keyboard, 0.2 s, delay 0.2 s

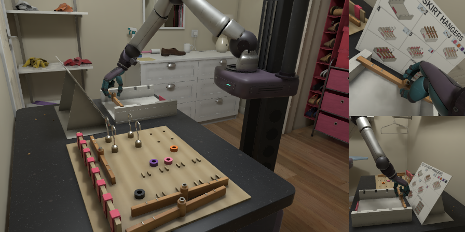R -290 388 1222, 2 100 -1, -90 2 -43, 30, tips 15 24 124, 24 69 125, 6 69 125, -9 39 62, -22 41 54. Base. Camera 1223, 1 37 93, 100 -3 0

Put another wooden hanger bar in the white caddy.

> r20 z3 index -1 -1 0 little 0 0 1
